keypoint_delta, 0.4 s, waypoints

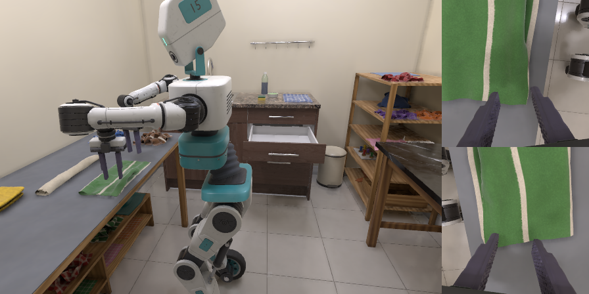R -463 490 1289, 3 100 0, -91 3 42, 50. L -464 493 1000, -3 100 1, 100 2 9, 47. Base. Camera 1351, -1 35 94, 100 2 0

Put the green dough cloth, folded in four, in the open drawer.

R444505475489499476525501523 L514512547485502534498499470 B500500500
